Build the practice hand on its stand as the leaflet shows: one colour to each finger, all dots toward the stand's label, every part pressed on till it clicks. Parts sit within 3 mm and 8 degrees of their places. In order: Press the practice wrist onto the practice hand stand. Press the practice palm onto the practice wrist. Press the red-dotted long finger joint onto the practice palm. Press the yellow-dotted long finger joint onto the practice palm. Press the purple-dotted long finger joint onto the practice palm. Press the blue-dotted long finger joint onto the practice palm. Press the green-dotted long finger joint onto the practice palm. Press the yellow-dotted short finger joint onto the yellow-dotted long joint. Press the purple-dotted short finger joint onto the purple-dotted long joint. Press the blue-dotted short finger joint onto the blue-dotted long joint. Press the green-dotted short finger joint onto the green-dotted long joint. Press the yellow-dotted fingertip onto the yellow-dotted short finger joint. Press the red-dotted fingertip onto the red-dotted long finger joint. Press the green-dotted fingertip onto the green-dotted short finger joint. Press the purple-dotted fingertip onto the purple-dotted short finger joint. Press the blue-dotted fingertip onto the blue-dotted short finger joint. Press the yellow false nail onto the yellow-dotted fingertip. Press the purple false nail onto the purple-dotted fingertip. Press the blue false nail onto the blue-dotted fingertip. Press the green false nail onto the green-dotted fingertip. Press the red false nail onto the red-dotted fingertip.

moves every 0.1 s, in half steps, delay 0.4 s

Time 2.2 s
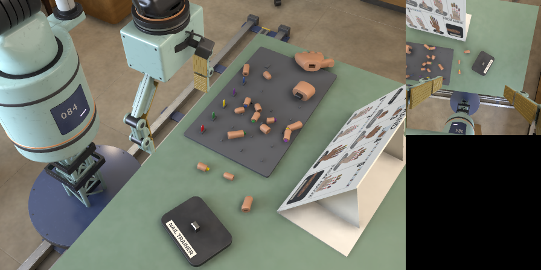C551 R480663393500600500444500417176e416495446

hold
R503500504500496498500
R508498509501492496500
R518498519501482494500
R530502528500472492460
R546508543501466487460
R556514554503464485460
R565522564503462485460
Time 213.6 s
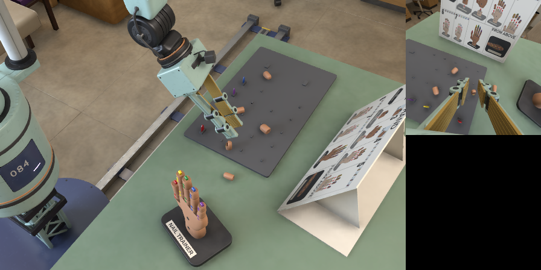C551 R510720435551581471457494410029e449535458

R501504504502540500500
R501504504504540499500
R501504504506540501500
R500504502508538500500
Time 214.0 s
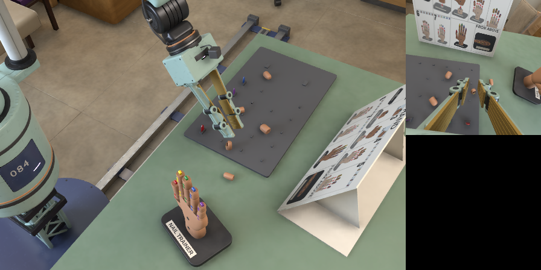C551 R510720435541580456434493425029e450538466

R500504500510538500500
R498504500510538500500
R500506500512538499500
R500506500515536501500
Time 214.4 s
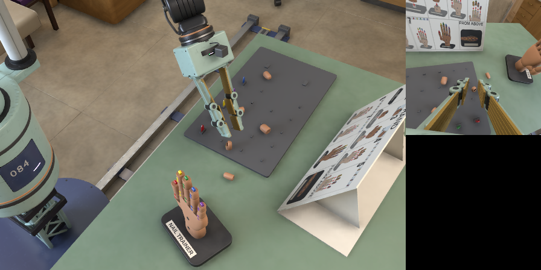C551 R510721436527582450415496447029e452540469

R500506500515536501500
R498504500516536501500
R498504500516536501500
R500504498516534501500
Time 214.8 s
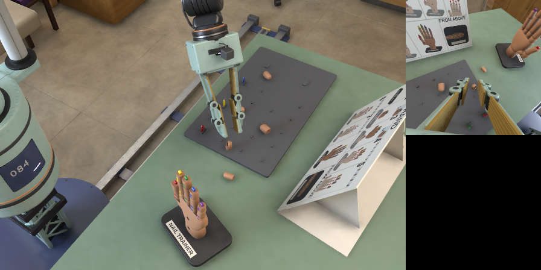C551 R510722436514586451404499472029e453541466

R500504500516530501500
R500504500512520499500
R500500500508512498500
R500500500504506499500
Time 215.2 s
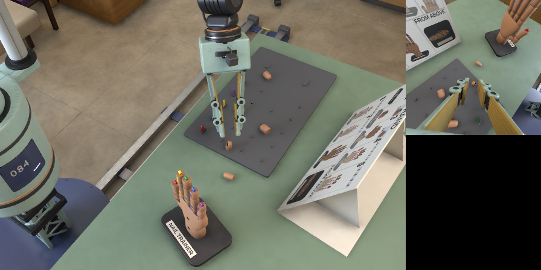C551 R509723436502591458400501498029e455541461

R500500500502504502500
R500500500502502502500
R500502500
hold
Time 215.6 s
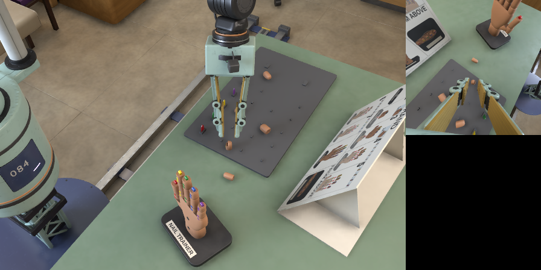C551 R509723436497594465401501512029e455541457

hold
hold
hold
R501516494
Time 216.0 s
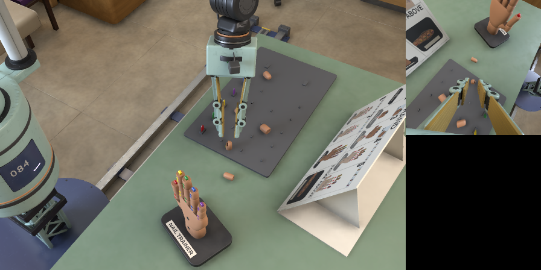C551 R509723436496594466401500513029e456541456

R499532488
R499540486
R498532488500498498500
R498522492
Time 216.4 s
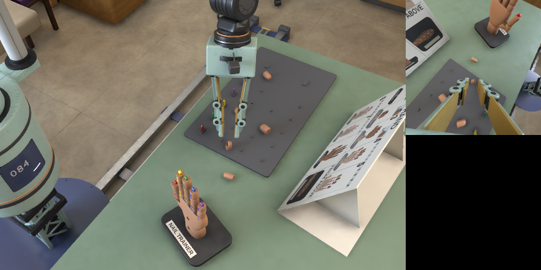C551 R509724436496594466401500513029e456542456

R499514496
R500506498
R500504498
R500504498
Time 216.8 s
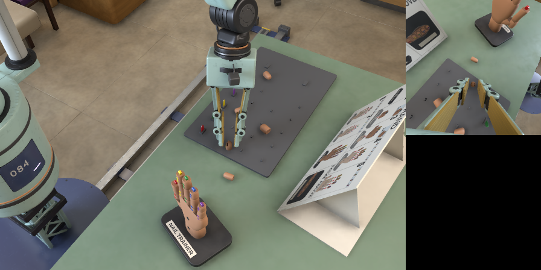C551 R509731434496594466401500512029e461546455

hold
hold
R500500500500500500479
hold
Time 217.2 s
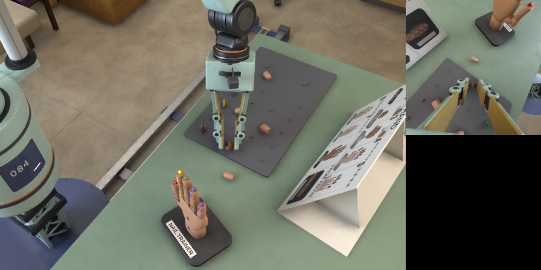C551 R509733433496594466401501512029e461547455

hold
hold
hold
hold
hold
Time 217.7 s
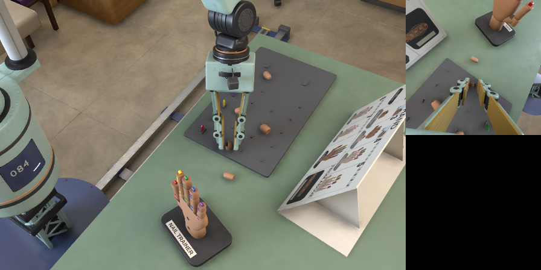C551 R509733433496594466401501512016e461547455

hold
R500492500
R500480498
R497456495500494500500
R493436487500488500500
R487418478500480502500
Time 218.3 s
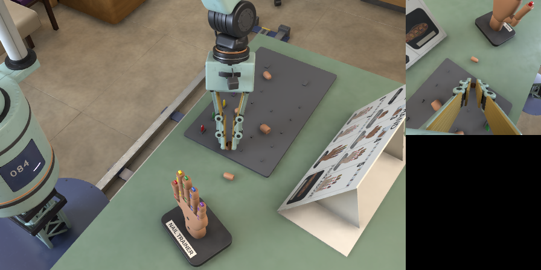C551 R509732433496594466401501512016e461547455

R483410467500474502500
R476408456498472502500
R470412447498472502500
R469418441498472502500
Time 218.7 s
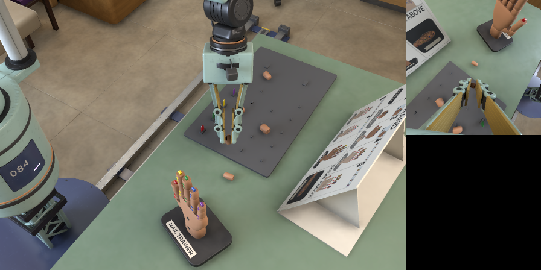C551 R508720431500594466400501503016e452537453

R466424436498472502500
R463430430498470500500
R460434427498470500500
R459438423498470500500
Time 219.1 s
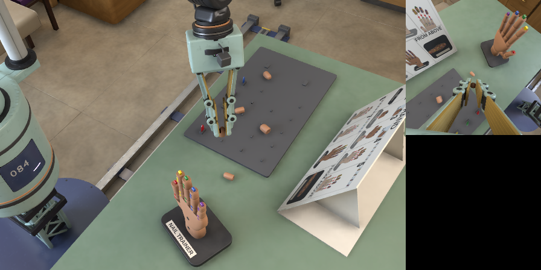C551 R502702420507594467402501482016e434522444

R457444421498470502500
R456452419498472502500
R456458419496476501500
R454470418496486501500
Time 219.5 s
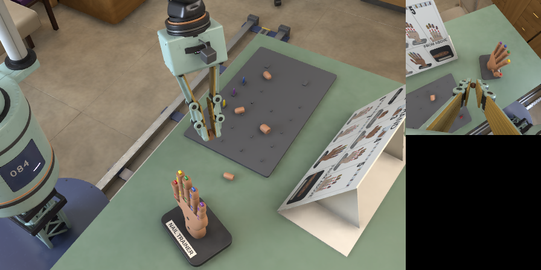C551 R494688405515594470408502460016e415511435

R457478421496494501500
R470490443
R483496469
R493500487
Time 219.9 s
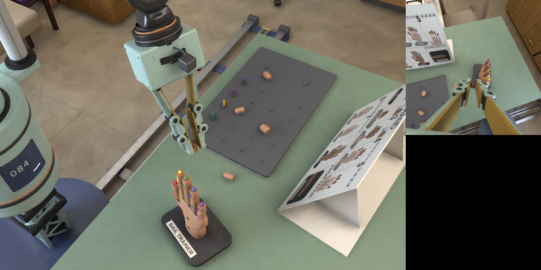C551 R485679388520594473417502445016e399505426

hold
R500500498
hold
hold
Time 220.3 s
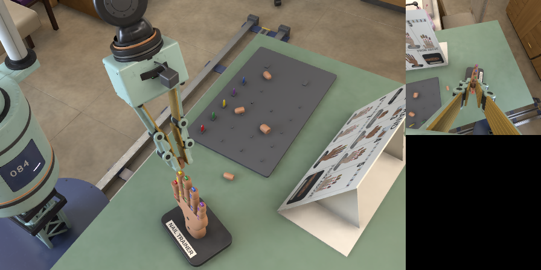C551 R480678380520594472417501444016e395504423

hold
hold
R500502500
R500506498502498500500
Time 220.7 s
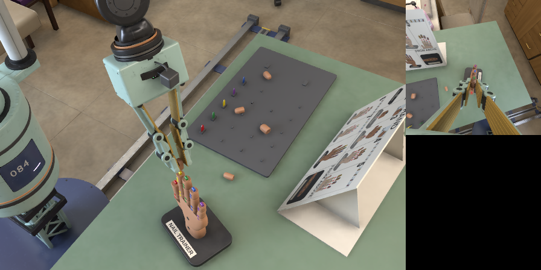C551 R480678379520594472417501444016e396504423

R500510498
R500512498
R500512500
R500512500
R500512500
R500512500
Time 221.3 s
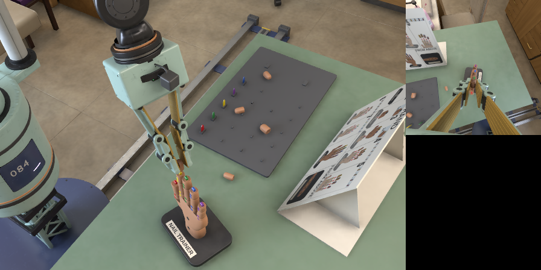C551 R480679379520594473417501444016e397504423

R500514500
R500516498
R500518498
R500520498
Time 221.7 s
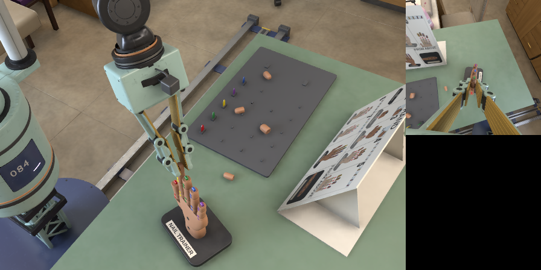C551 R480681379520594473417501444016e399505422

R500500500
hold
hold
hold
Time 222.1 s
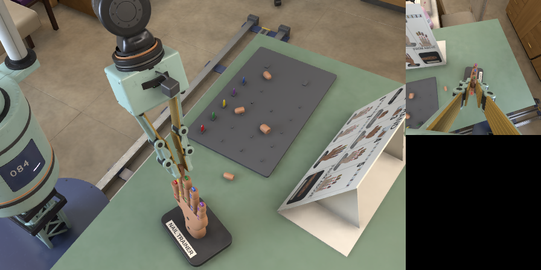C551 R480683379520594473417501444016e400506422

hold
hold
R500502500500500500513
hold
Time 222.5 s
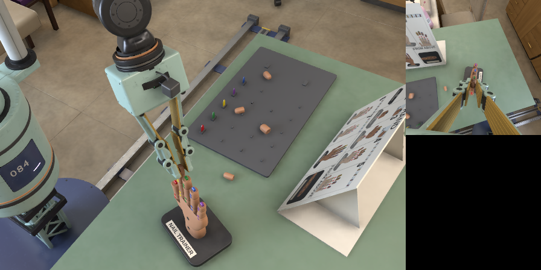C551 R480683379520594473417501444016e400505422

hold
hold
hold
hold
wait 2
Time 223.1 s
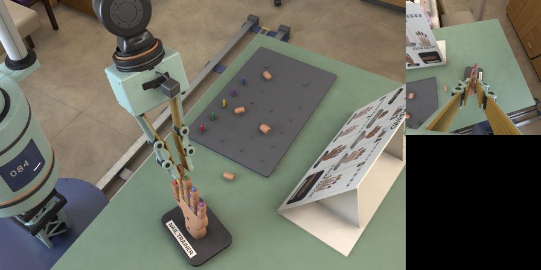C551 R480683379520594473417501444029e400506422

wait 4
R498492500
R496480503
R497466507
R501460514
R515464532500498502500
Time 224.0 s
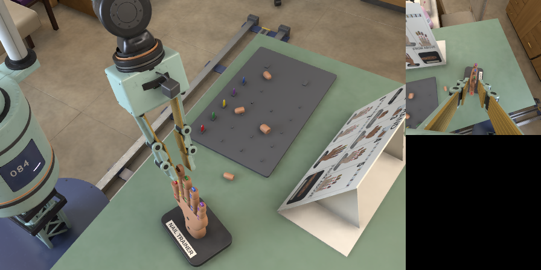C551 R480682379520594473418501443029e399505422

R529478551
R546504572500496502500
R555524587502496502503
R561536594
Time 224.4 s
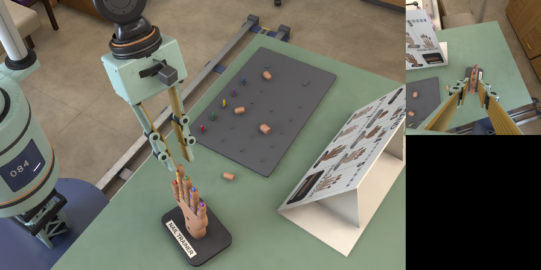C551 R480675382520594473418501443029e393503425

R561542594502496500500
R558546592
R557550588
R557554586504496499500
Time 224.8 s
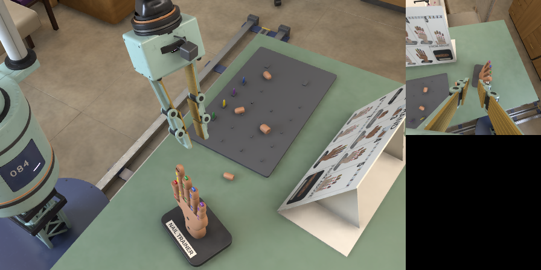C551 R491678399519594473419500442029e402505432

R559556586
R558558584
R558562582504496497500
R558566580
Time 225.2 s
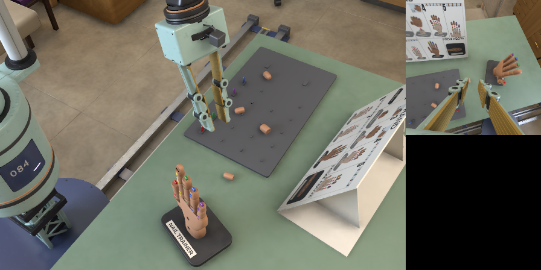C551 R503687417519594472420499441032e418512440

R557568576504496497500
R558572572504496497500
R559578565504496497500
R556582554504496499500
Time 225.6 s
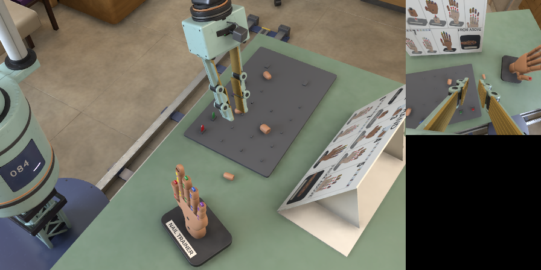C551 R515700434519594473420498440032e433522450

R549578541504494497500
R534556524
R517528511
R507512503504498497500
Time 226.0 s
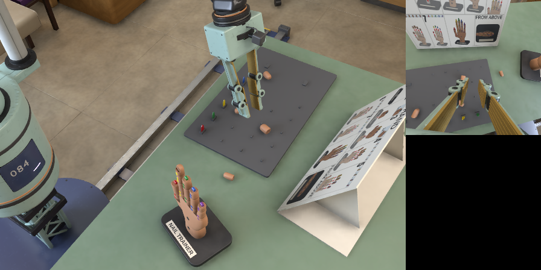C551 R526716448518595473421497438032e449536459

R507512503
R507512503
R502506502
hold
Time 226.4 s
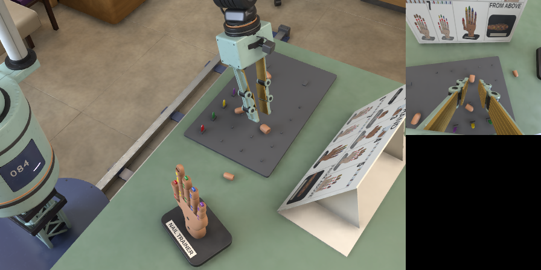C551 R531723451519595474422499437032e455542461

R500502500
hold
hold
hold
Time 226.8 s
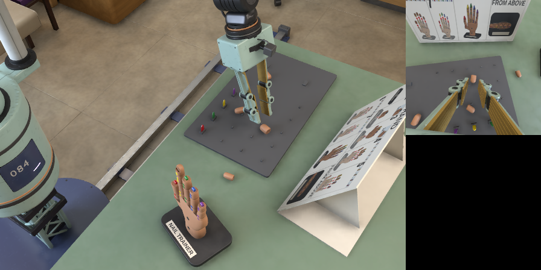C551 R531725452520595475423499437032e457543461

R505516495502502500500
R510532490
R512540489
R507534492
R505522493
R503516495
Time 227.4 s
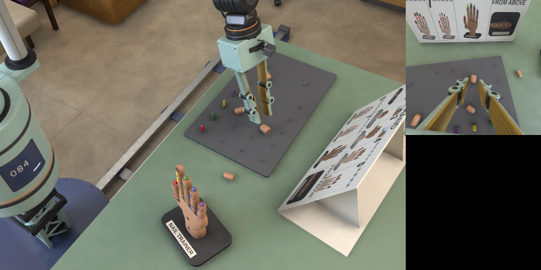C551 R532727451520595476422500437032e459545461

R502508498
R502504500
R502502498
hold
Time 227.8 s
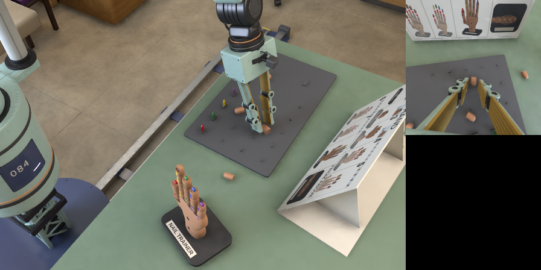C551 R534734449519595476422500437032e463549460

hold
hold
R500500500500500500477
hold
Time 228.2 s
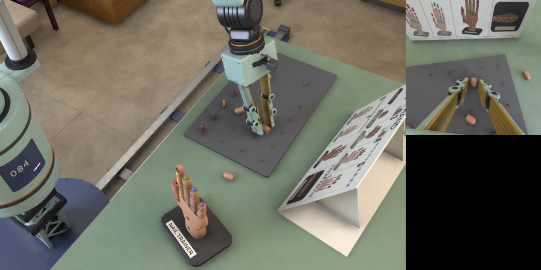C551 R534735449520595476422500437032e463550460

hold
hold
hold
hold
hold
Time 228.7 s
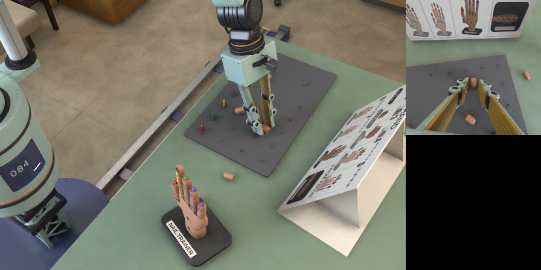C551 R534735449520595476422500437020e463550460

hold
R500494500
R500486500498498500500
R500478500495492503500
R498478498491484504500
R497486496485478507500
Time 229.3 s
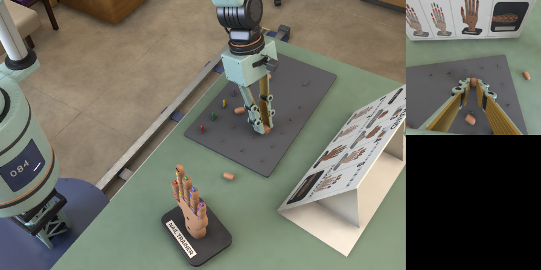C551 R534735449520595476422500437019e463549460

R497492496479472508500
R497496496478470511500
R497496496478468511500
R497496495478470511500
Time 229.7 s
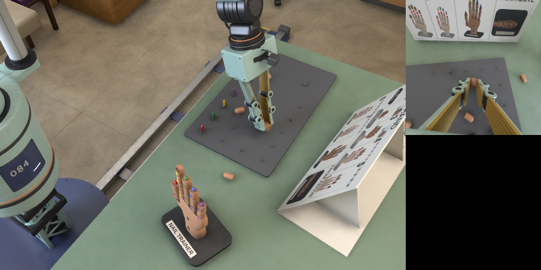C551 R533730449520594473428496431019e461547461

R496496493476470511500
R494496493476470511500
R494496493476470511500
R494496491476470511500
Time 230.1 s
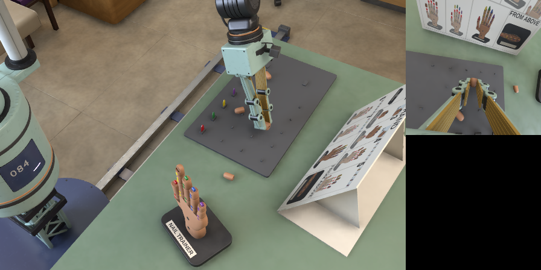C551 R533729448520591465446480418019e461549466

R494496493476470511500
R494498491476472513500
R494498491474472514500
R494498491474472514500
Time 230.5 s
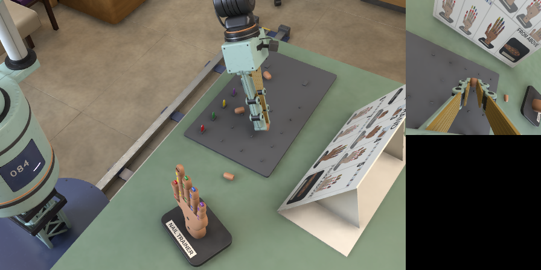C551 R532729446521587455467463413019e462551471

R492498491474472514500
R492498489476472513500
R494498489476474513500
R492498491474474514500
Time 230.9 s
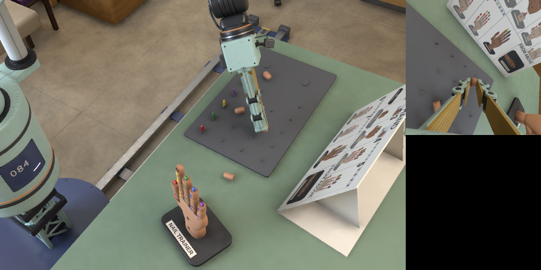C551 R531728444524581446490447416019e463553476

R492500489475474516500
R492498489475474516500
R494498489475474516500
R494500489475474516500
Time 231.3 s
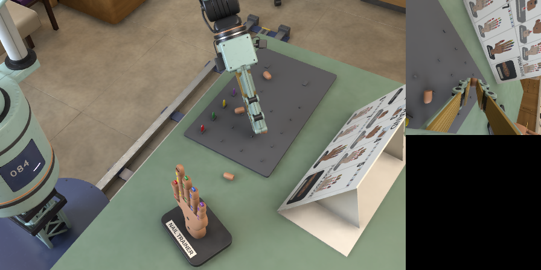C551 R529727442528574438512434426019e464556481

R492500489474474514500
R492500489475474516500
R492500489473474516500
R493500487473474516500
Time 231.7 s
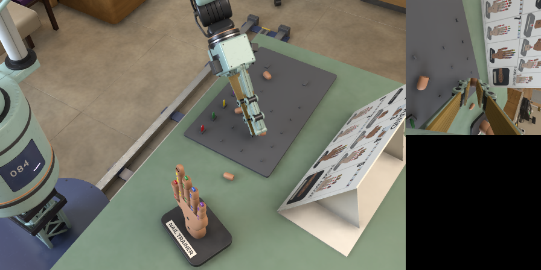C551 R528727440533566432533425443019e465560485

R494500489475474516500
R492502489475476516500
R492502489475476516500
R492502489473476516500
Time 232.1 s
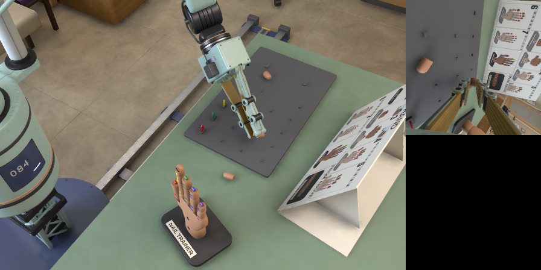C551 R526727437539557428551421465019e467564488

R491502488473476518500
R491502488473476518500
R491502488475476518500
R492502489475474516500
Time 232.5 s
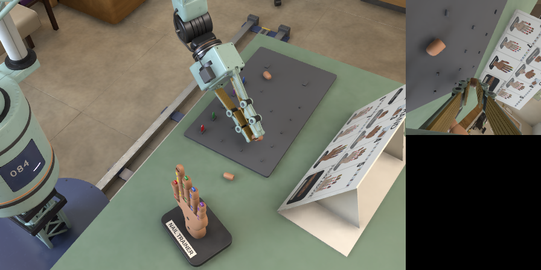C551 R524727435547550427565424490019e470569491

R491504488475476516500
R492504489475476516500
R494504489475476518500
R494504489473474518500
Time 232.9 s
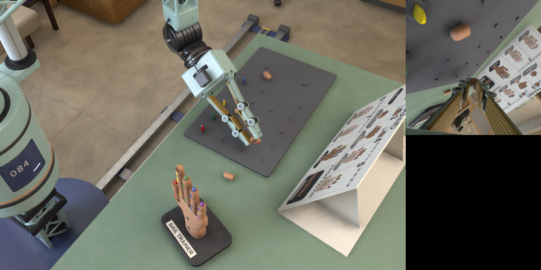C551 R523728433554543427574434516019e472574492

R494504489475474516500
R492504489475474516500
R492506489475476516500
R494506489475476516500
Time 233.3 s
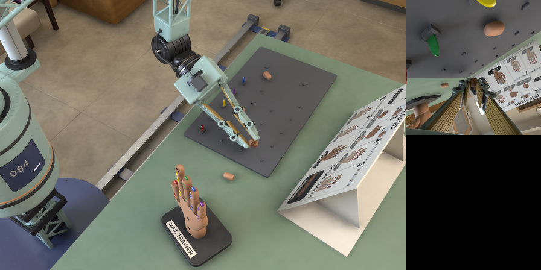C551 R521728430562538431576449540019e476580491

R494506491475474516500
R494508491475472516500
R494510491476472513500
R496510493478474513500
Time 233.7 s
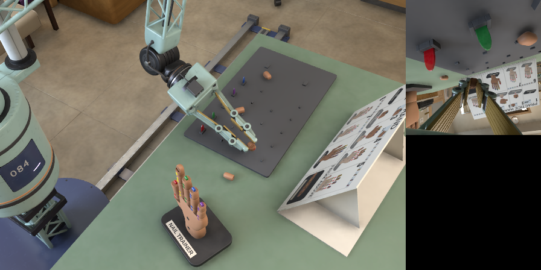C551 R520729428570534436572467561019e480585488

R497508495480476510500
R497506496485480507500
R498506498491486504500
R500510498
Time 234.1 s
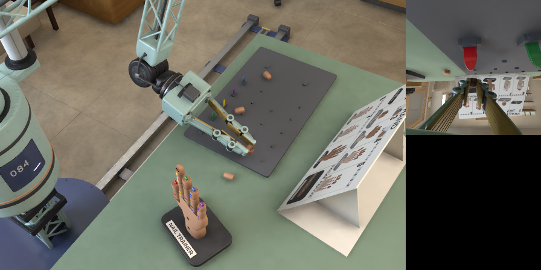C551 R518731427577532445561488578019e485591482

R502518498498498500500
R500518500
R500512502
R500508502
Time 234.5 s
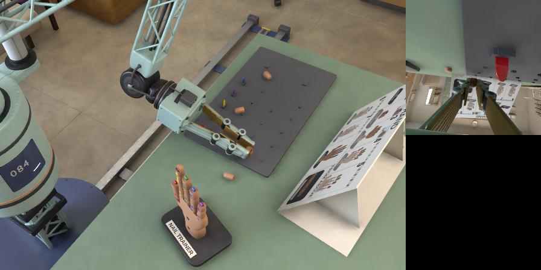C551 R518732426582531451552499586019e488596477

R500506500
hold
hold
R500502500
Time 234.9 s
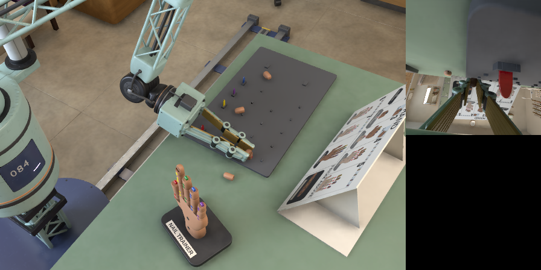C551 R518735426582530452551499586019e490600478

hold
hold
R500502500500500500513
hold
hold
